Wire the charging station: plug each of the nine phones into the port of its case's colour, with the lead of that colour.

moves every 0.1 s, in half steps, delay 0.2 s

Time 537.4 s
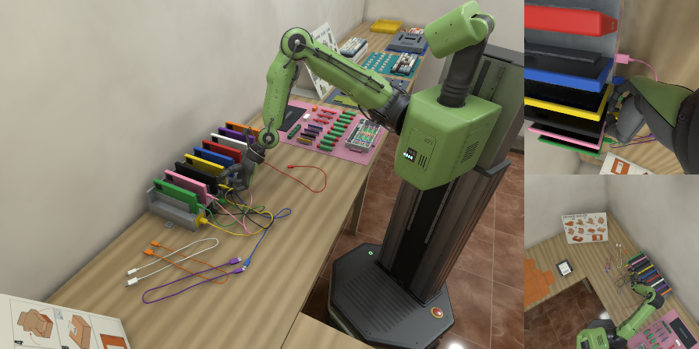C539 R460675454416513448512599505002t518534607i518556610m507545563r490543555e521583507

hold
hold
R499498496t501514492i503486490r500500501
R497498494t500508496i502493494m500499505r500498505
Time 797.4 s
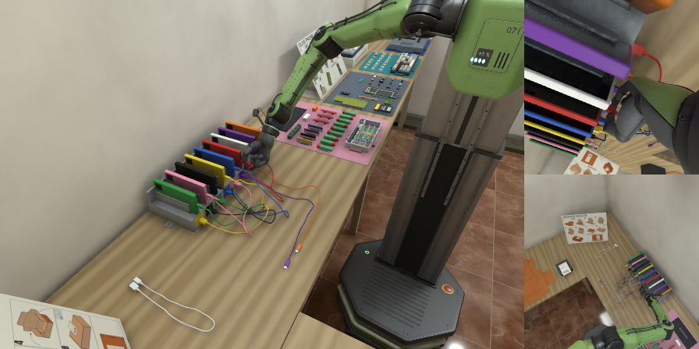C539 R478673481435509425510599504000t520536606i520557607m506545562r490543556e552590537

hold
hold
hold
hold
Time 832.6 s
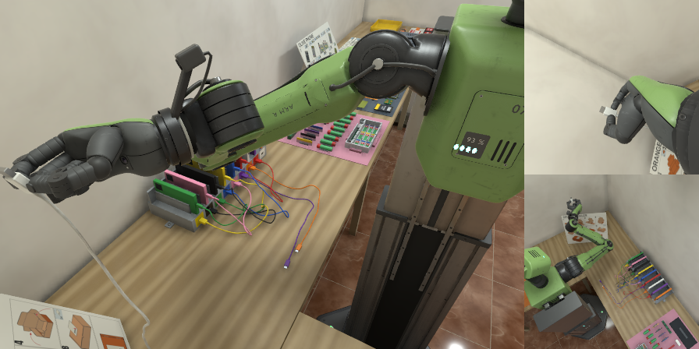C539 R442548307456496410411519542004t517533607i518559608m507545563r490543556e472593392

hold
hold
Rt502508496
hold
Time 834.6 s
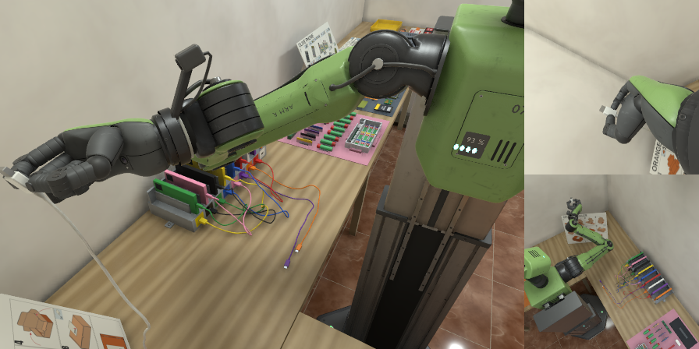C539 R442548307456497410411519542004t518532607i518559608m507545563r490543556e472593392

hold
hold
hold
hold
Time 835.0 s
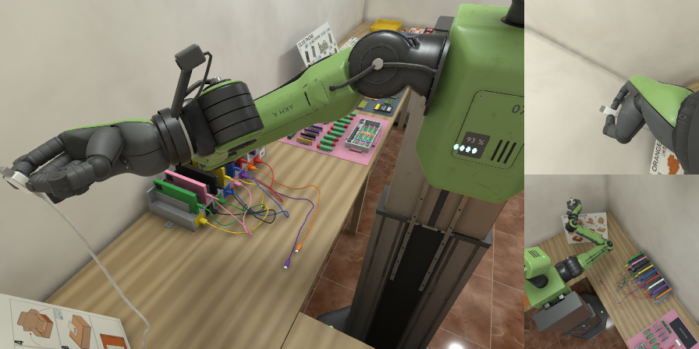C539 R442548307456497410411519542004t518532607i518559608m507545563r490543556e472593392

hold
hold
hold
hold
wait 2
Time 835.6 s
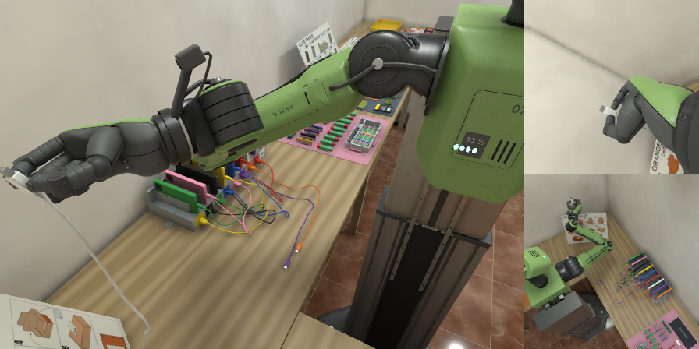C539 R442548307456497410411519542004t518532607i518559608m507545563r490543556e472593392

B496500500
B490500498
B481500497
B473500495
B464500493
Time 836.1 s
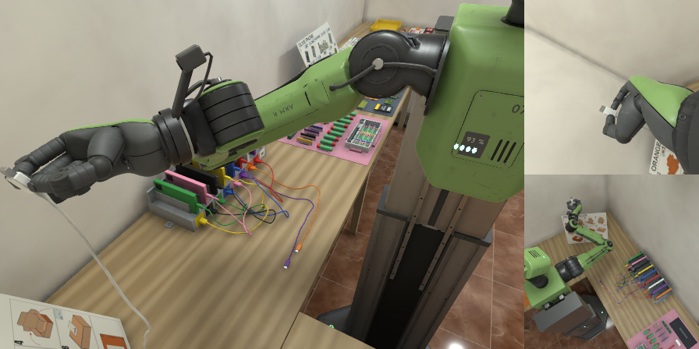C539 R442548309456497410411519542004t518532607i518559608m507545563r490543556e474593396

B457500491
R503498503 B451501491
B445501490
B439501490
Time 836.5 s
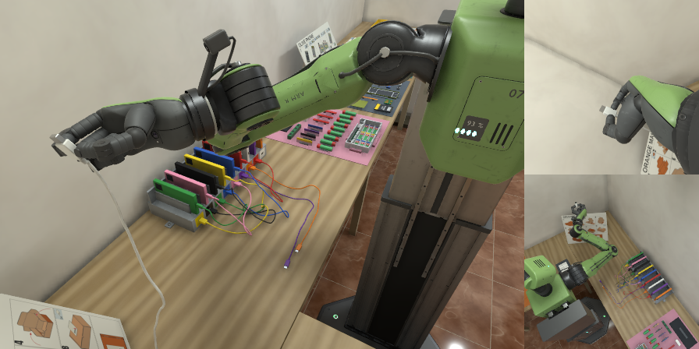C539 R449548325455497411412519544004t518532607i518559608m507545563r490543556e482593413

B434501491
B431501490
B428501489
B426501489
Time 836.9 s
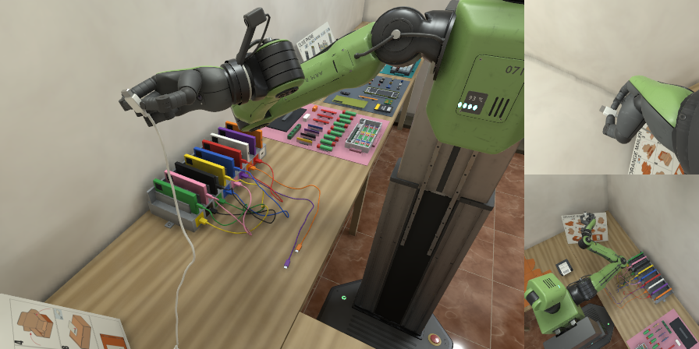C539 R459548352452497412414519547004t518532607i518559608m507545563r490543556e496593440

B425501488
Rt500508496 B425501488
B426501488
B429501489
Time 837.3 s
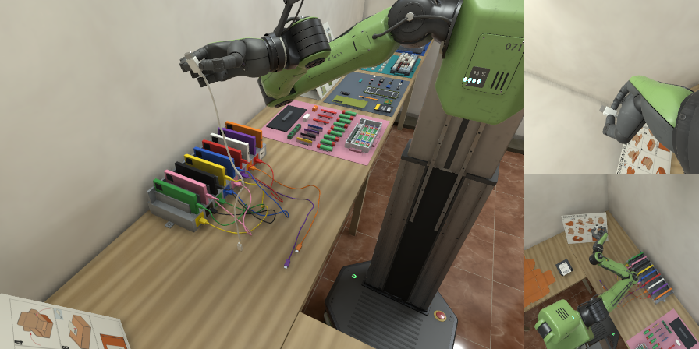C539 R474548384449497414415519550004t518532607i518559608m507545563r490543556e513593470

B432501489
B435500490
B439500491
B445500491
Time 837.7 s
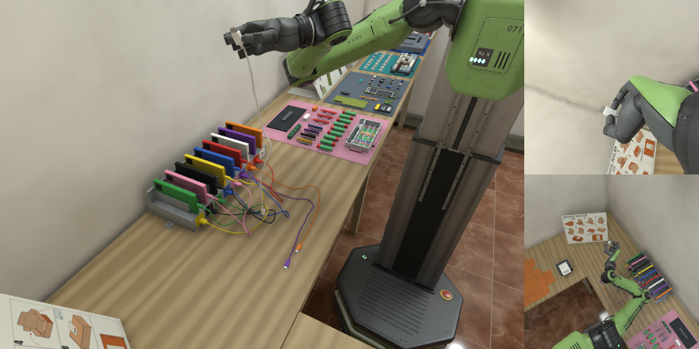C539 R488548414446496416417519552004t518533607i518559608m507545563r490543556e530593498

B451500490
B459500493
B466500494
B474500495
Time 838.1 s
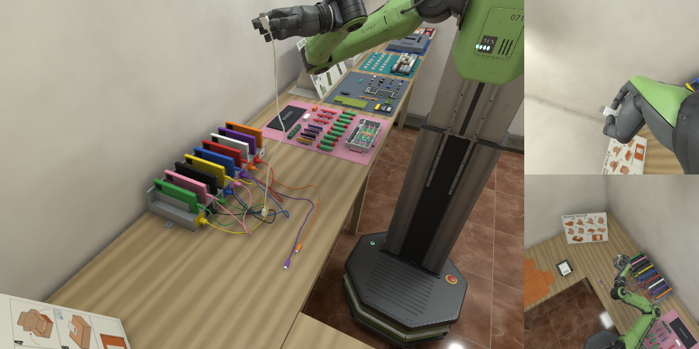C539 R500547436444496417418519554004t518533607i518559608m507545563r490543556e543593517

B482500496
B490500498
hold
hold
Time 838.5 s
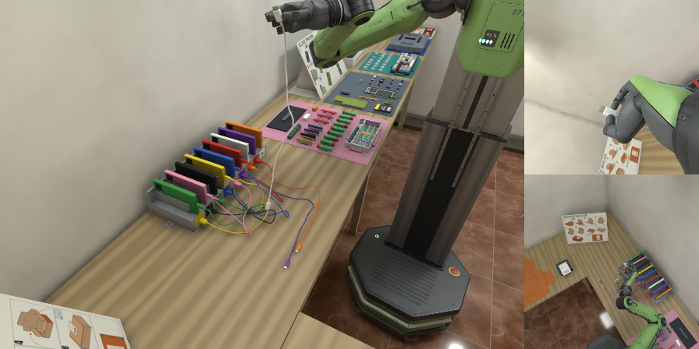C539 R506547446443496418419519555004t518533607i518559608m507545563r490543556e548593525

hold
hold
hold
hold
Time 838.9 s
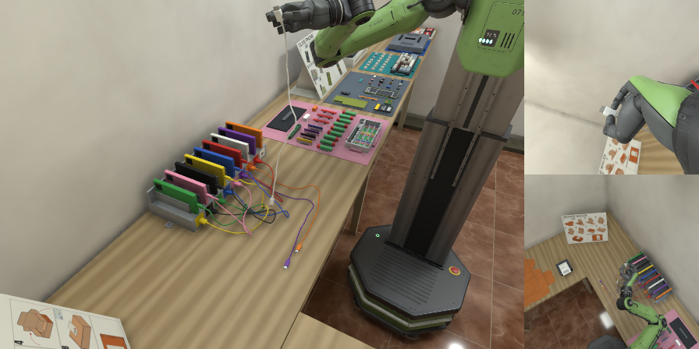C539 R505548445443497418419519555004t518533607i518559608m507545563r490543556e548593525

hold
hold
hold
hold
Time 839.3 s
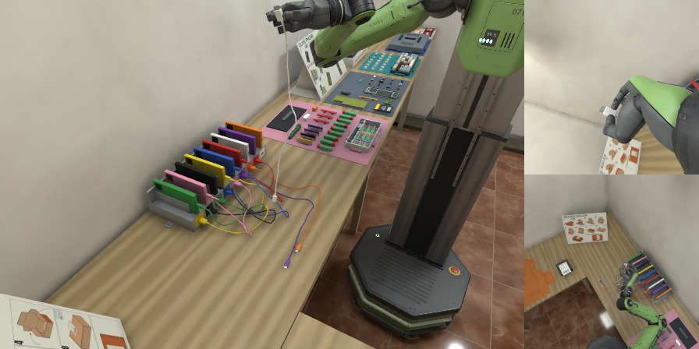C539 R505548446443496418419519555004t518533607i518559608m507545563r490543556e548593525

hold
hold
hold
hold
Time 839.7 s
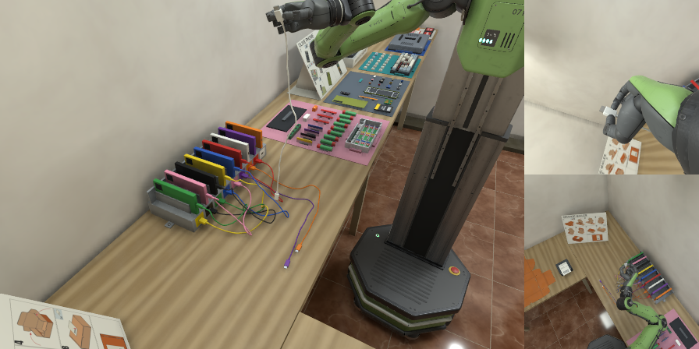C539 R505548446443496418419519555004t518533607i518559608m507545563r490543556e548593525

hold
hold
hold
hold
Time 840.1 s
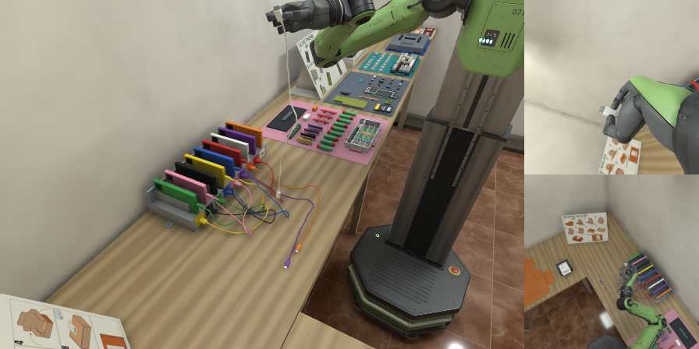C539 R505548445443497418419519555004t518533607i518559608m507545563r490543556e548593525

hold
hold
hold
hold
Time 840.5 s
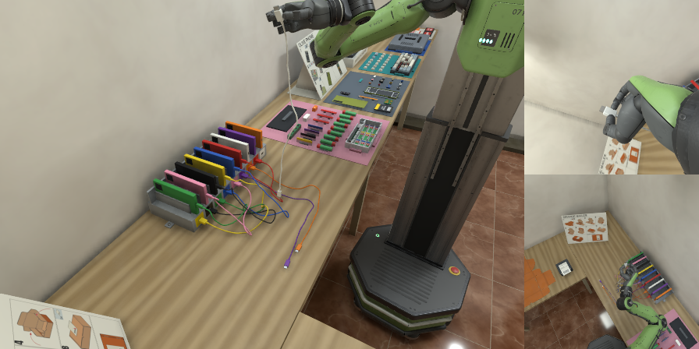C539 R505548445443497418419519555004t518533607i518559608m507545563r490543556e548593525

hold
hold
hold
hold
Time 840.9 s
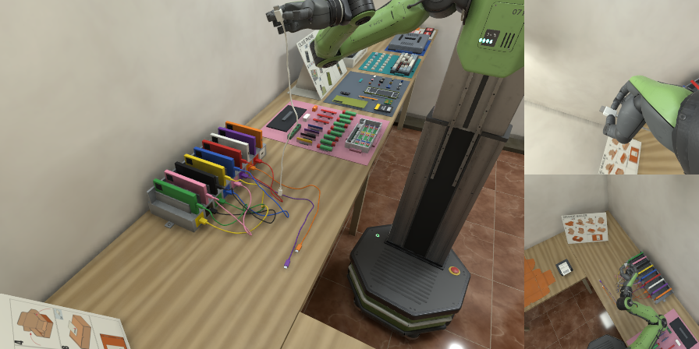C539 R505548445443497418419519555004t518533607i518559608m507545563r490543556e548593525

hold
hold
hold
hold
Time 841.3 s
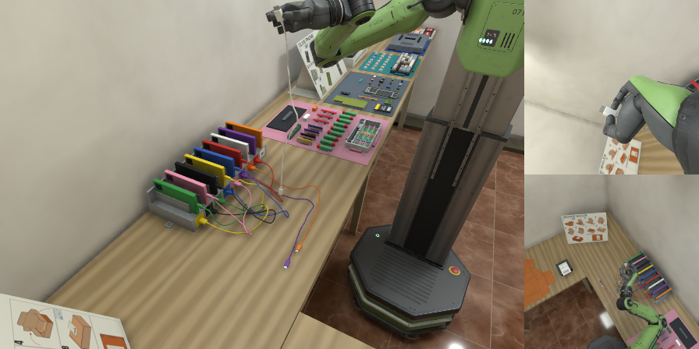C539 R505548445443497418419519555004t518533607i518559608m507545563r490543556e548593525

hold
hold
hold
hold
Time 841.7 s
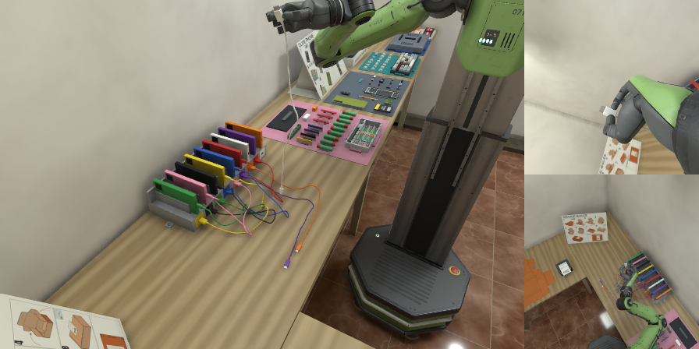C539 R505548445443497418419519555004t518533607i518559608m507545563r490543556e548593525

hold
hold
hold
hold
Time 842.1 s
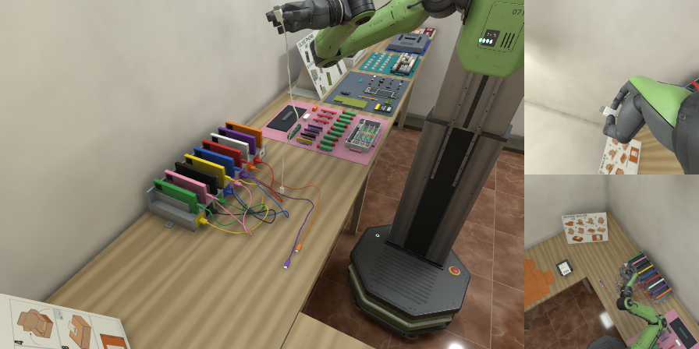C539 R505548445443497418419519555004t518533607i518559608m507545563r490543556e548593525

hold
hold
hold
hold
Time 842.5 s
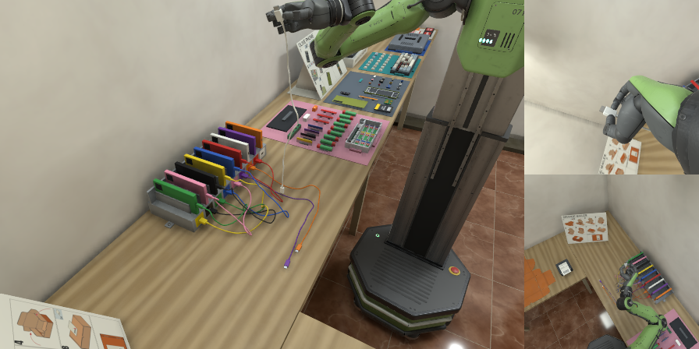C539 R505548445443497418419519555004t518533607i518559608m507545563r490543556e548593525

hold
R498500490491500495500
R494500479485498489500
R493500471480496489500
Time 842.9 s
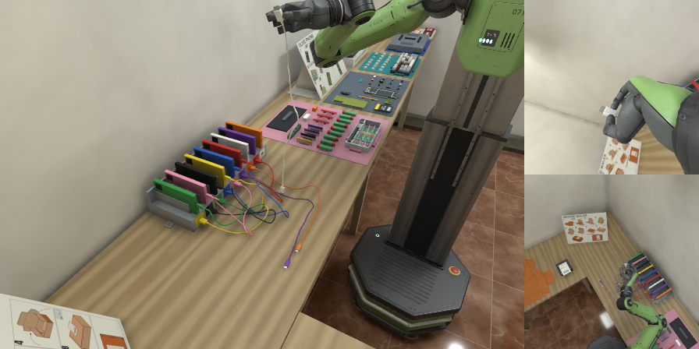C539 R505548445443496418419520555004t518533607i518559608m507545563r490543556e548594524

R496500467480496489500
R497500467482496488500
R497498467482496488500
R498498462482494488500
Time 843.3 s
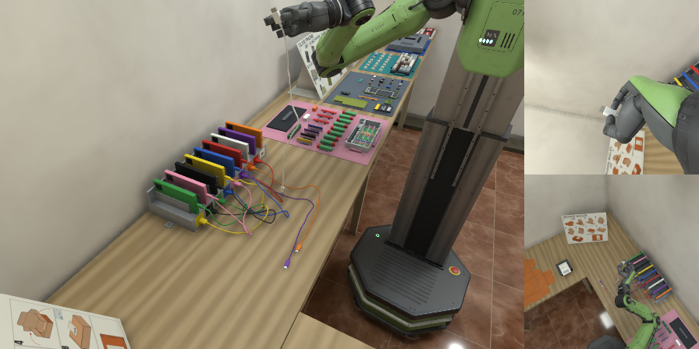C539 R504548439445490417420534550004t518533607i518559608m507545563r490543556e550600512

R496500457483492490500
R495502455484492491500
R495506455486492493500
R495512455488492492500
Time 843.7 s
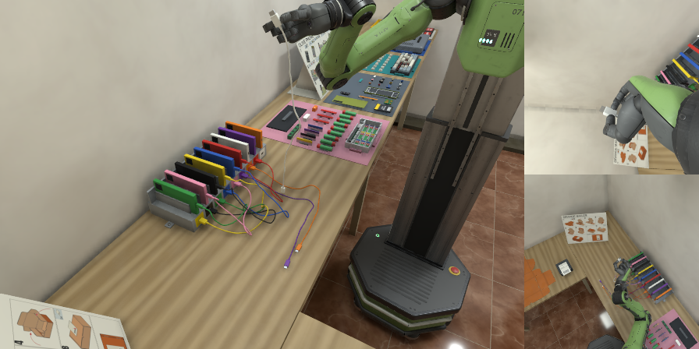C539 R503547431447484416421546541004t518533607i518559608m507545563r490543556e552604501

R497522454490490491500
R501540454494490490500
R508558460497492488500
R513564480504494488500
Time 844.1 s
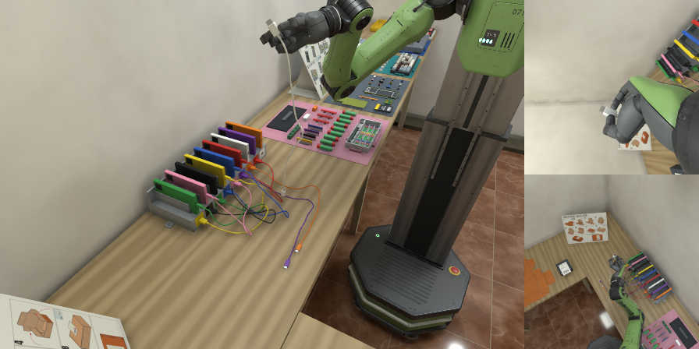C539 R502550422452480415422554532004t518533607i518559608m507545563r490543556e557608493

R517562500509498490500
R525566520513502488500t500508497i502490494
R531572535513504484500
R537574543508510477500
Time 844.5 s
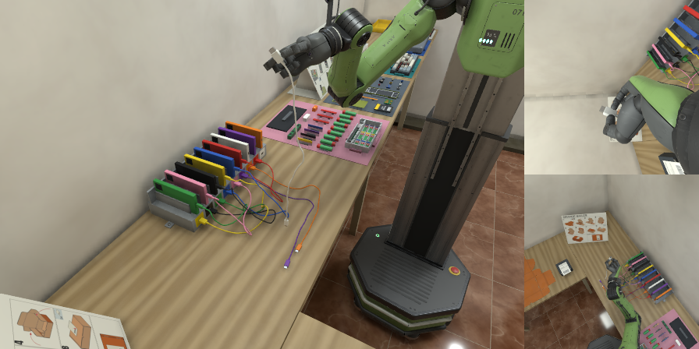C539 R506566420453489413427560532004t518533607i518559608m507545563r490543556e562614496

R538572547502514473500i502489493
R540570551500516472500t500511495i502488492
R541568553503514475500t501513494i503486491
R541566553511512480500t501514493i503485490
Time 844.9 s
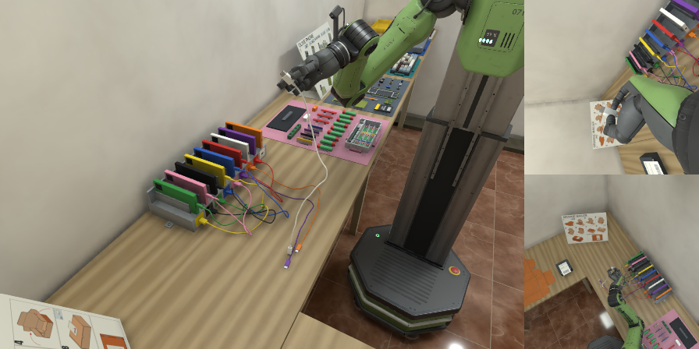C539 R512579428446499416439569539004t518532607i519559608m507545563r490543556e567618505

R541566553519508484500t502516492i504483489
R538566552524506484500t502518490i504482487
R538566552524506484500
R535568550523508482500
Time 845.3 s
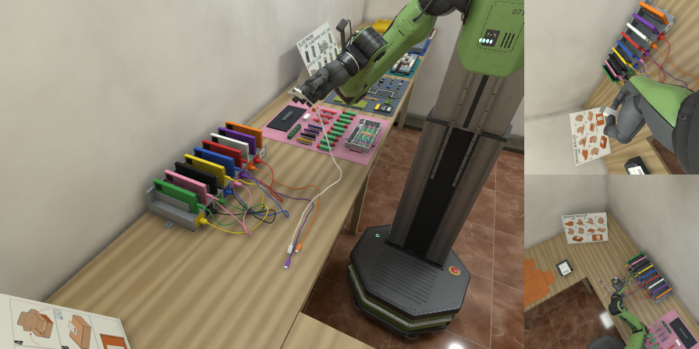C539 R520594440440514421452572550004t518533607i518559608m507545563r490543556e571621515

R532570552525508481500t501516492i503483489
R529570551526506483500t502517491i504482488
R526572550525502488500t501513494i502486491m500500499
R525572552525500488500t501508497i502490494m500501499r500500499
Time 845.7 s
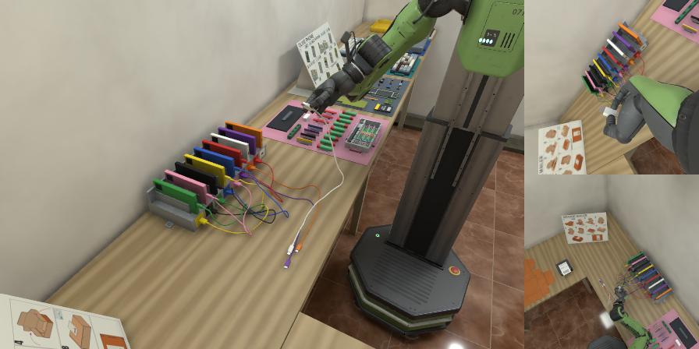C539 R527609451439535429464568564004t517533607i519559608m507545563r490543556e577622523

R526570554525500488500
R530568555523500487500
R535566555523500487500
R538562556523500487500
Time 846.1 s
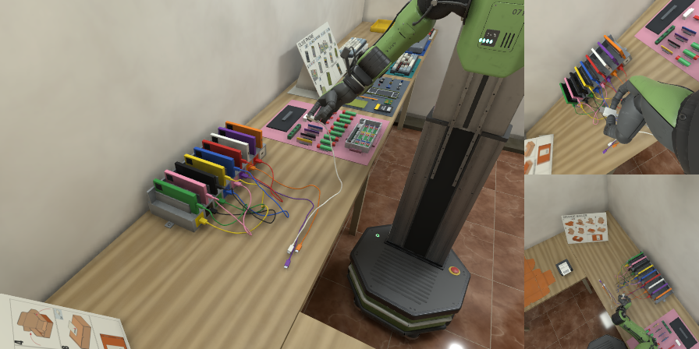C539 R533624462443552436469558575005t517532607i519559608m507546562r490543555e582621535

R538560558523500487500
R541560559520500485500
R539560560522502485500
R530560559522504485500
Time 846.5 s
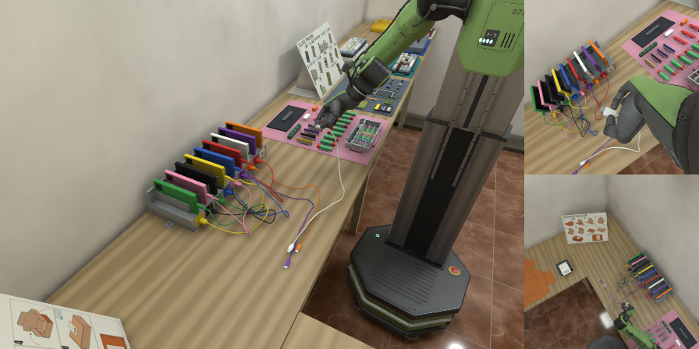C539 R541638474448566445474549583005t518532607i519559608m507546562r490543555e589618546

R517564558525508486500
R496570555525514488500
R480572551523518488500
R462570545522522491500t501509496m500499501r500500501
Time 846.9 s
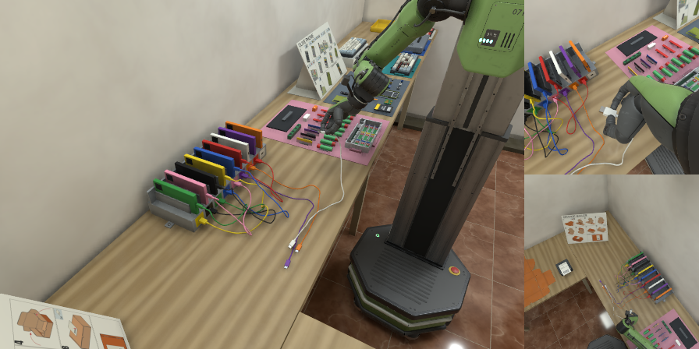C539 R545653489454580462484535592005t518532607i519559608m507546562r490543555e594617551

R451566539522524491500t502511495i502488492
R442562532521526494500t502513494i502487491
R437560530519528493500t502515493i501485490
R434556529517530493500t502516492i500484489
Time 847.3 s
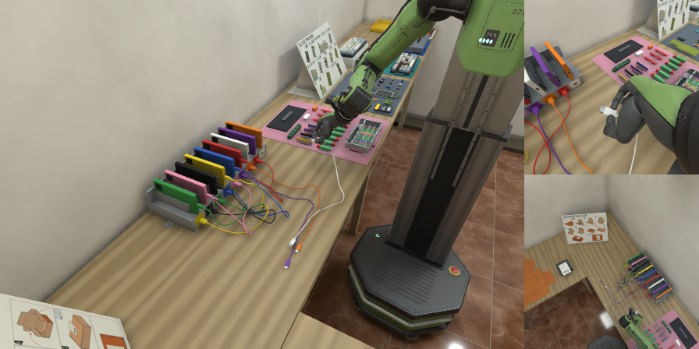C539 R538666497455587480499522598004t518533607i522558608m507545563r490543556e591620545

R434554529517530493500t503519490i503482488
R433550531513528495500
R434548533510524498500i504483488
R441544530508522499500
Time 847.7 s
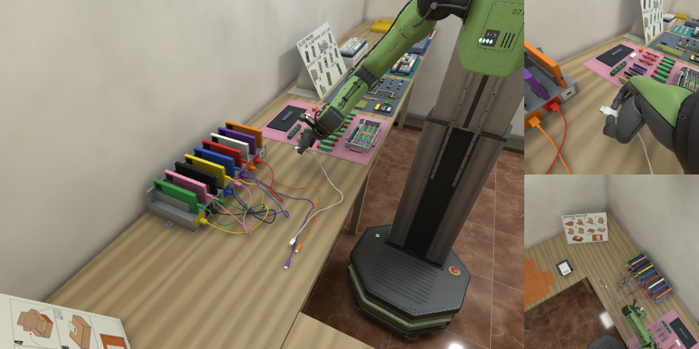C539 R524678504457590500521510597004t519532607i518559608m507545563r490543556e584623533

R450536526506522498500
R465526520504520499500
R475516514504516499500
R488508509t502517491i504484489
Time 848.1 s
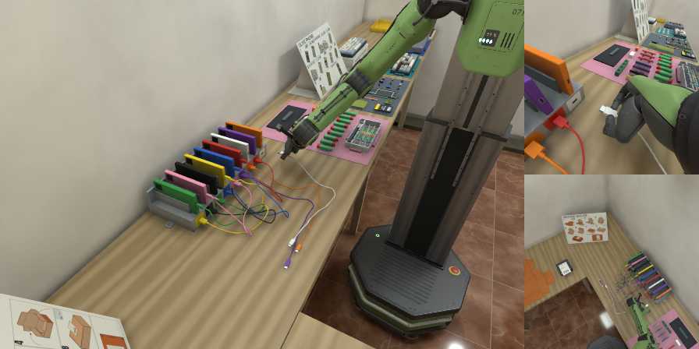C539 R512687510460591511537505593004t519532607i518559608m507545563r490543556e576622523

Rt501512494i503488492m500501499r500500499
R501500502t501508496i502491495
hold
Ri498491494
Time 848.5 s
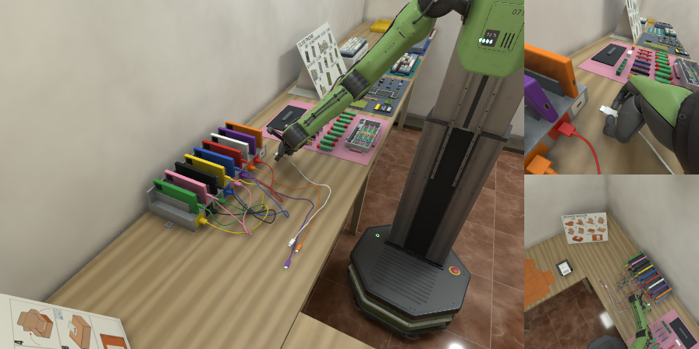C539 R510688512461591514541503591004t518533607i522558608m507546562r490543555e575622521

hold
hold
hold
hold
